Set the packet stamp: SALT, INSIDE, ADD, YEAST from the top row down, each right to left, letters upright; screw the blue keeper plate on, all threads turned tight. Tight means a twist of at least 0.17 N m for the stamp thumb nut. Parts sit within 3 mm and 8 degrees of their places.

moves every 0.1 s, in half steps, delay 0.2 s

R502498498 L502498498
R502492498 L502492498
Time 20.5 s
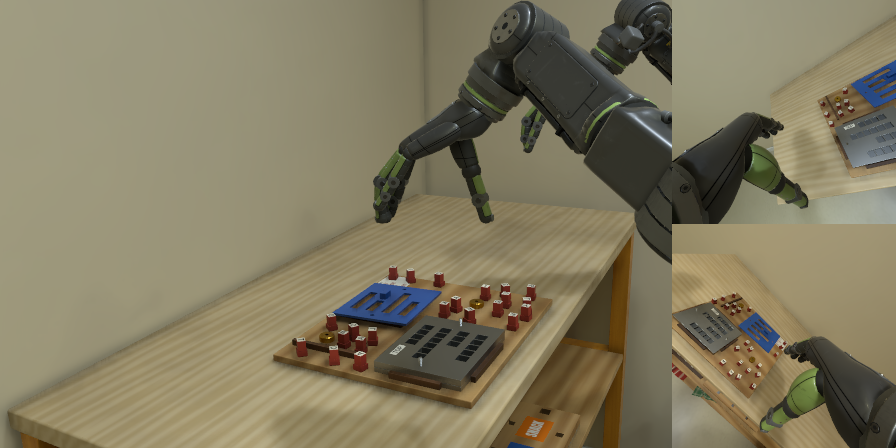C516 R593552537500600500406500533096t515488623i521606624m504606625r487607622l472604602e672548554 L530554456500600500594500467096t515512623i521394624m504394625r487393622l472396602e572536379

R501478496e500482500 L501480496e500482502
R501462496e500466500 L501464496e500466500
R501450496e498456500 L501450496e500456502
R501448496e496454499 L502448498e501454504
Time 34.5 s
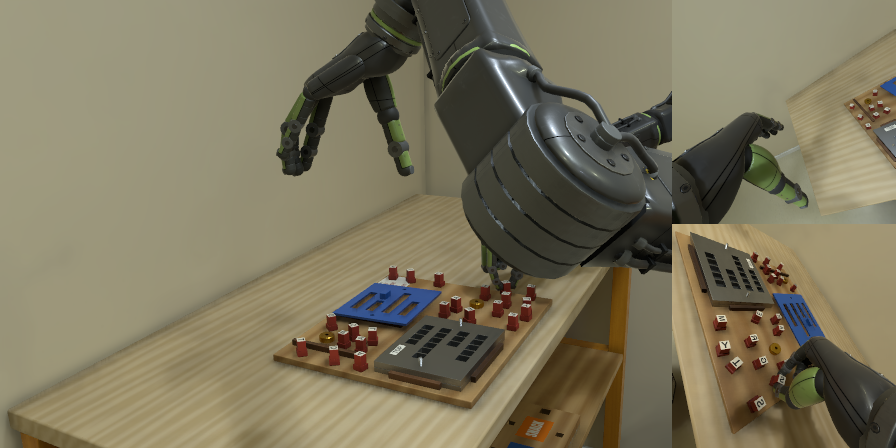C516 R572615552499600500401499488001t515534624i517557625m506544571r490540563l479539556e666546578 L505534436500600500591500459096t515512623i521394624m504394625r487393622l472396602e535526360

R451468450489526508500e445490513 Le500500500
R436484434488534512500t502512497m500500497r500501497l500500498e418498516 L500498498
R426496424487540517500e395514514
R419498417485544521500t503512497i502489496m500500497r500501498l500501498
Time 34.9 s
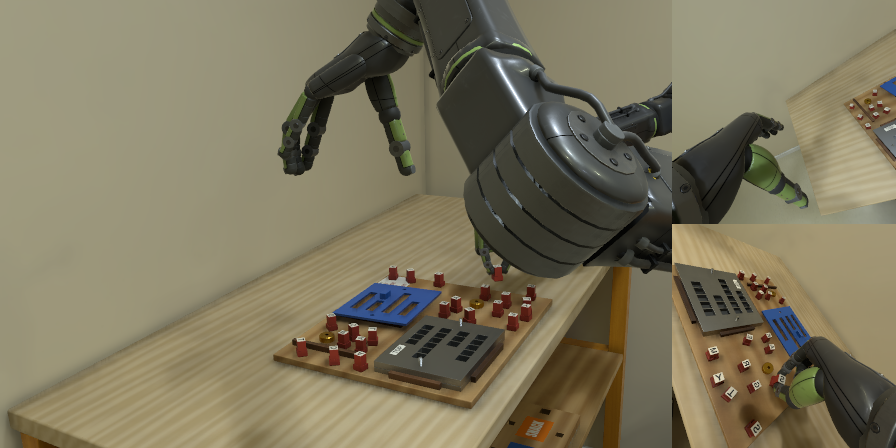C516 R564605544494600494400494502001t514535624i516557626m506544567r490540559l479540554e655545581 L505534436500600500591500459096t515512623i521394624m504394625r487393622l472396602e535526360

R415498409486548523500t502510497i501490496m500500497
R418498415488546524500t502509497i501492497m500501498r500501499
R428500423490540522500t501508498i501493498r500502500l500501500
R452510443493528515500i501492497e397534459
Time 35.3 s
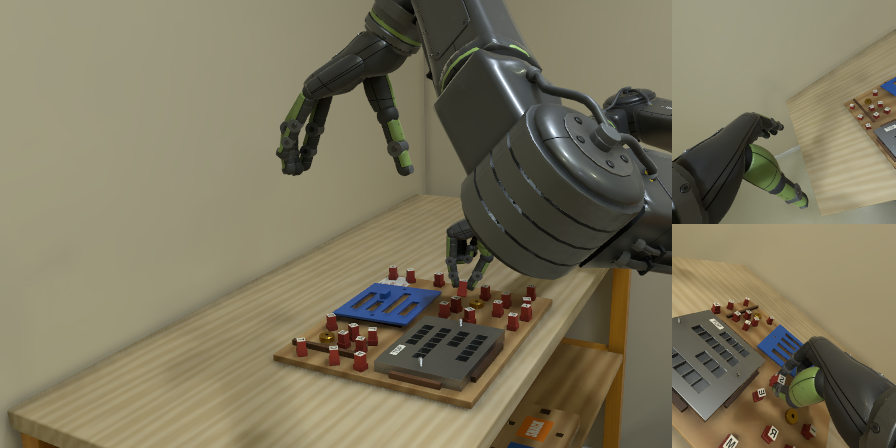C516 R547605528479597490407483531001t515534625i516557626m507544564r490541557l478540552e632549580 L505534436500600500591500459096t515512623i521394624m504394625r487393622l472396602e535526360

R476522468498516511500t502511497i502489496
R492526489499508506500r499500499
R500520500l500500499
R502510502t502512496i502489496m500500499
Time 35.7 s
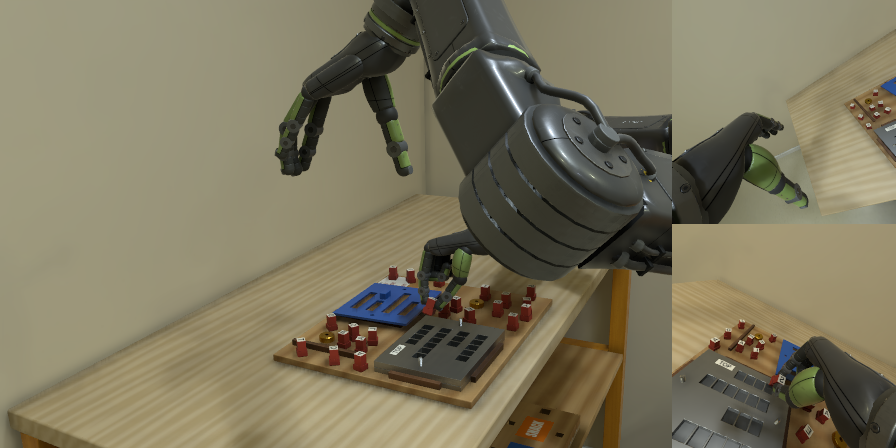C516 R535608516465593491418474552002t515534625i516557626m507545564r490543557l478541552e610557573 L504534435500600500591500459096t515512623i521394624m504394625r487393622l472396602e535526360

Ri502488496r500501499
R502500500t501513496
hold
hold
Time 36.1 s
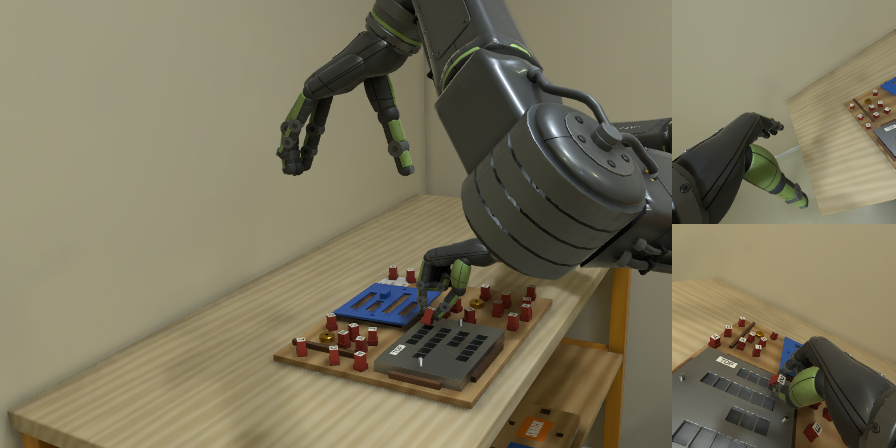C516 R534611516464593491419474553002t516534624i516557626m507545563r490543556l478541551e609559572 L505534436500600500591500459096t515512623i521394624m504394625r487393622l472396602e535526360

hold
hold
R502498502
hold
R502498502
